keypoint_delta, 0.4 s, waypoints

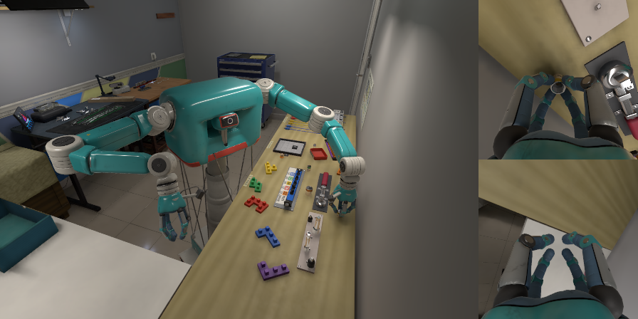R -190 578 530, 17 88 -43, -63 -24 -74, 22, tips 0 -18 123, 17 0 123, 0 17 123, -18 0 123. L 397 717 772, 0 100 -1, -98 0 21, 16, tips 0 16 123, 17 0 123, 0 -13 122, -13 0 122. Base. Camera 745, -1 52 85, 100 2 0

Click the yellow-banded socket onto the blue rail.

R500499500498500497504502503t500500500i500500500m500500500r500500500 L500499501514499496485499502t500481488i470500479m500526480r527500480 B500500500
